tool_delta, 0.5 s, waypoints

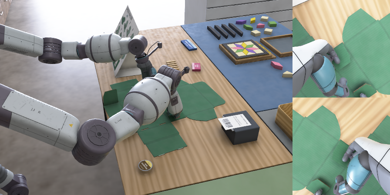R 68 889 1206, -26 59 77, 36 79 -49, 31, tips 23 22 137, 24 92 138, 9 54 93. L 27 891 1307, 37 59 -72, 11 -79 -60, 32, tips 24 -22 137, 24 -94 138, 8 -55 94. Base. Camera 941, -2 58 82, 100 4 0

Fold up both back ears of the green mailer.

R503507461491500500500t500500500i499502501m499500500 L502494462509500500501t500501499i499499500m500500499 B500500500
